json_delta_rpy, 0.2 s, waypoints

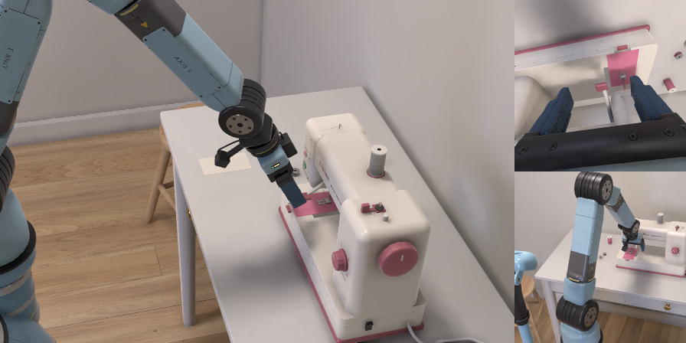R 521 -477 939, 32 -32 -89, 71 71 0, 82. Camera -658 -1043 2008, 69 37 -62, 50 -87 3

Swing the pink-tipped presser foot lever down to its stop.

{"arm": {"position": {"x": -35.2, "y": 32.7, "z": 72.6}, "rotation": {"roll": 0.0, "pitch": 0.5, "yaw": 0.3}, "grip": 1.00}}
